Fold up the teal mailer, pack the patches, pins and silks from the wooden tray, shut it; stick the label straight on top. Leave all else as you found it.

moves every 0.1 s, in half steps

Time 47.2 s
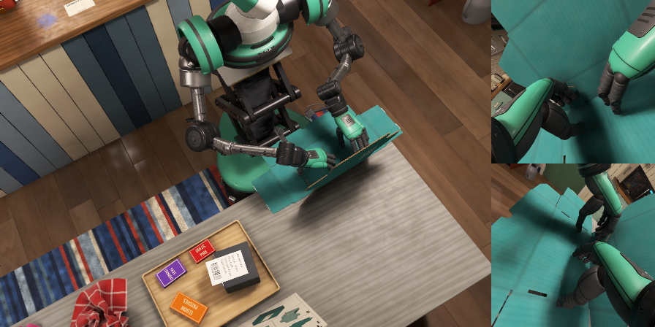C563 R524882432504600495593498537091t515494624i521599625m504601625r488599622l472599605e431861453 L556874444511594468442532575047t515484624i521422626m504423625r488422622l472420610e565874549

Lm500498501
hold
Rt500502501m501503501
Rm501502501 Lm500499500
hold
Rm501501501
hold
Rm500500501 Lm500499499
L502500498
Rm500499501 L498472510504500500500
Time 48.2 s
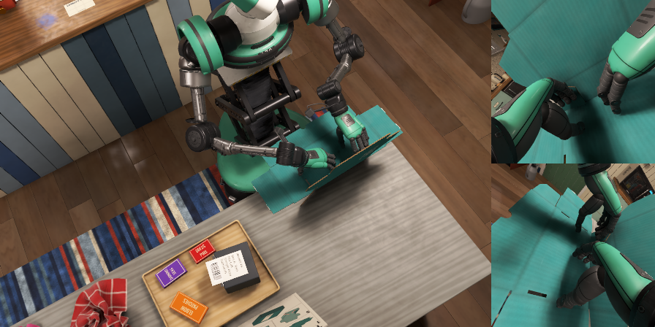C563 R525882432504600495593498537092t515494624i521599625m504602625r488599622l472599605e431861453 L556874445510594469442532575047t515484624i521422626m504422625r488422622l472420610e565874549

Rt500503501 L496440522506498498500
Rm501498500 L498418526506498498500
L502420524508498498500m500501501e514480460
Rm501498501 L504448514
Rt500504501m501497501
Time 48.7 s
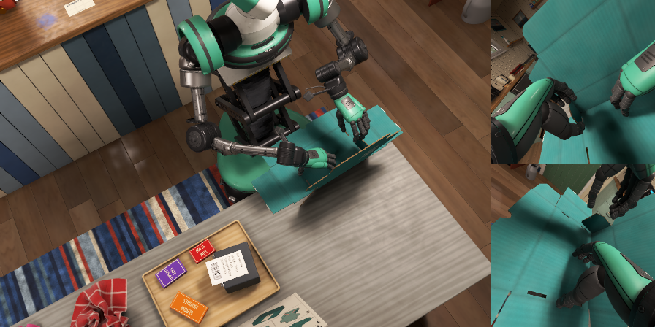C563 R525882432503600495593499537092t515493624i521599625m504601625r488599622l472599605e432861453 L555857451512595473442529576047t515484624i521422625m504422626r488422622l472420610e567871542

L502502496
Rm501496501
hold
Rt500505501
Rm501495502
hold
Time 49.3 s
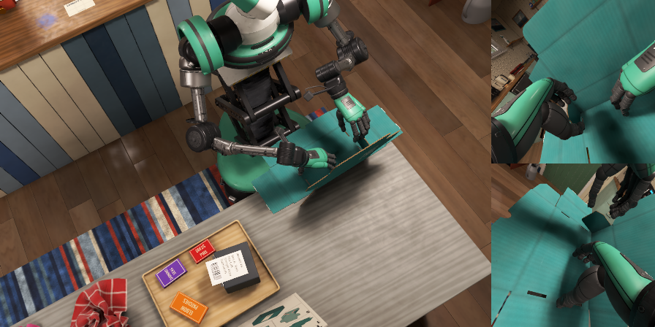C563 R525882432504600495593498537092t515493624i521599625m504601625r488599622l472599605e432861453 L555857451512596473442529576047t515484624i521422625m504422626r488422622l472420610e567871542

R498524496m501494502
Rt500506501e488498508 L502506496e498494510
Re488488512 L502508496e496484520
Rm501493501e486478518 Le496474528
Re488474520 Le496468532
Re488470520 Le494466534
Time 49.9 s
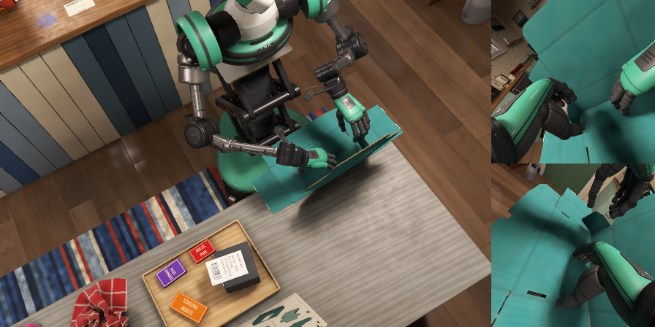C563 R525882432504600495593498537092t515493624i521599625m504601625r488599622l472599605e431857455 L555857451512596473442529576047t515484624i521422625m504422626r488422622l472420610e567866545

R498524496t499507501m500492501e488468520 Le494464534
Re488468520 L502506496e494464532
R498522496t499507501e490474518 Le494468528
Rm500491501e490480516 Le496476522
R498520494t500507501 L502506496
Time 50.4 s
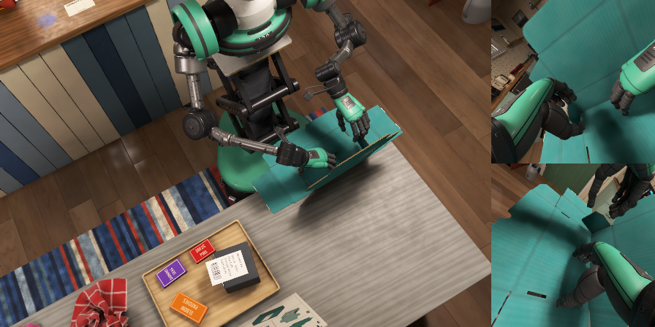C563 R525882432504600495593498537091t515494624i521599625m504600625r488599622l472599605e431848459 L555857451512596473442529576047t515484624i521422625m504422626r488422622l472420610e565858552

Re488496508 L502504494e500492510
Rt500507501
Rm501492502
hold
Rm501491502
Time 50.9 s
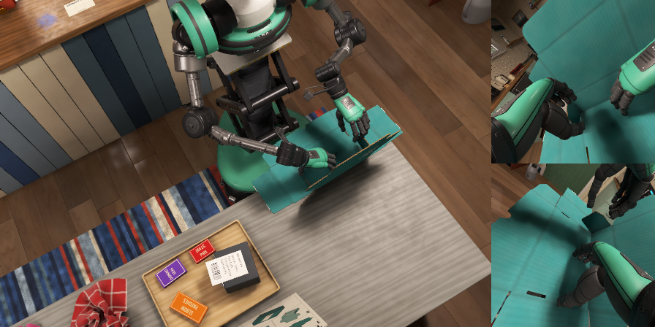C563 R525882432504600495593498537089t515496624i521599625m504600625r488599622l472599605e431847459 L555857451512596473442529576047t515484624i521422625m504422626r488422622l472420610e565857552

R498522496500500504500t500505501
R498522496 L502508504496508502500
R498526496 L502516518490528502500
Rt500505501m500492501 L500524536484546504500
Rt499504501 L498530548480554504500
